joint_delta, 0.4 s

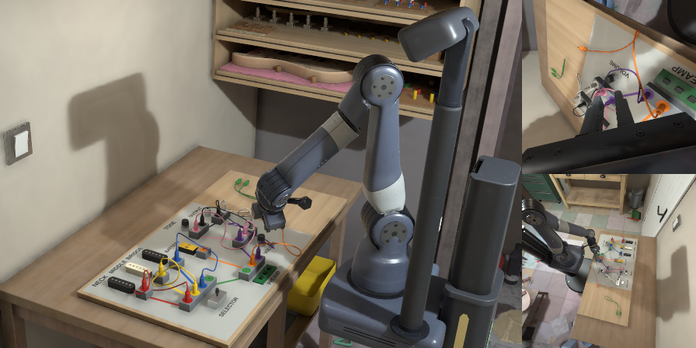R joints -32 16 120 131 -58 20, 369 27 138, 31 -55 -77, -59 52 -62, 20. Torso joints 508. Base. Camera -272 1505 1035, 37 -82 -43, -90 -43 5

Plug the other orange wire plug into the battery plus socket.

R579450556448587750500 B500500500
